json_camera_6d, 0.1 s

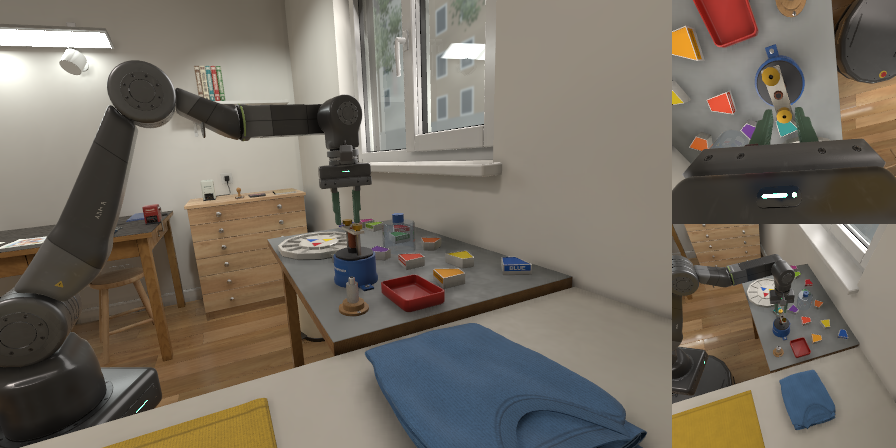R 26 -13 731, 8 98 21, -99 10 -12, 32. Camera 280, -8 -97 -21
{"arm": {"position": [0.026, -0.013, 0.731], "rotation": [0.140, 0.194, -0.971, -0.987, 0.102, -0.122], "gripper": 0.032}}

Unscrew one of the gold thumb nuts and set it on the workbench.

{"arm": {"position": [0.025, -0.013, 0.731], "rotation": [-0.315, 0.222, -0.923, -0.945, 0.011, 0.326], "gripper": 0.032}}
